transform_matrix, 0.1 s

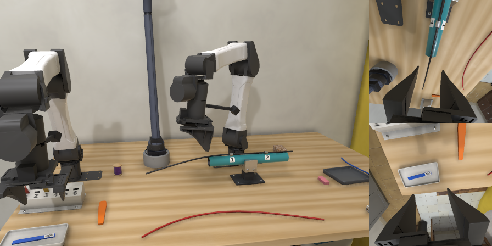R 397 -295 918, 1 -1 -100, -2 100 -1, 75. L 198 135 936, -1 -10 -99, 100 -6 0, 53. Camera 1011 -110 1251, -94 20 -28, 21 98 0
right matrix: -1.000 -0.019 0.009 0.397 -0.020 1.000 -0.007 -0.295 -0.009 -0.007 -1.000 0.918; gripper: 0.075
left matrix: 0.064 0.998 -0.010 0.198 0.993 -0.065 -0.102 0.135 -0.102 -0.003 -0.995 0.936; gripper: 0.053

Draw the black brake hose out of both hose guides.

stay
